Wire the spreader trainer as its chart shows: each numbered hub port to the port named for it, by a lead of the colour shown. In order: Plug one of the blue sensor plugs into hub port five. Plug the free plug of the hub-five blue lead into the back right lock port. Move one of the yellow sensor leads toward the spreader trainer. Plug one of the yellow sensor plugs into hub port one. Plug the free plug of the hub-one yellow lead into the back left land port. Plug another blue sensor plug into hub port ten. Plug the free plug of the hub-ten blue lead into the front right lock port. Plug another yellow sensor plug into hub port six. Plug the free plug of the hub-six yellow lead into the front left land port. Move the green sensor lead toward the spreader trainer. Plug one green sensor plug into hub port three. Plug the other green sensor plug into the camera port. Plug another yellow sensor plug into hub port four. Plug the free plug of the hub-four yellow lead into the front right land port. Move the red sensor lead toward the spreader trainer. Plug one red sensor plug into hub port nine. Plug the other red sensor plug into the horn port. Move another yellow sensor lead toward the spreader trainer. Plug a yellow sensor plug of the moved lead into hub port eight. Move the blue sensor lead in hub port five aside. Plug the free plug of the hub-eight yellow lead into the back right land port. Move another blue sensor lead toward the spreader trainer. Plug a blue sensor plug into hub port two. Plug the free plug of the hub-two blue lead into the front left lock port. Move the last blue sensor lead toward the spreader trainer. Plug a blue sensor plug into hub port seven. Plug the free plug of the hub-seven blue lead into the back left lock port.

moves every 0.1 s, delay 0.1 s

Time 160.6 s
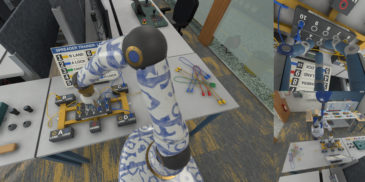C554 R441655343494598517402498480024t500480647i518510646m483510646e505541310

R546497534507495463500e466515495
R557489535504500463500e472514496
R553481527502503467500e475513495
R543477519501504471500e478511494
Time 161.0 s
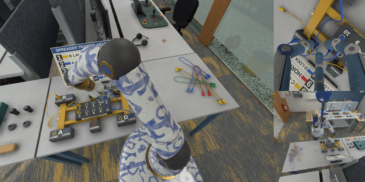C554 R461651357542587524416547475024t500480647i518510646m483510646e491547308

R531478512500504477500e482509495
R521483507500503484500e487507497
R511490503500502491500e493504498
R505496501
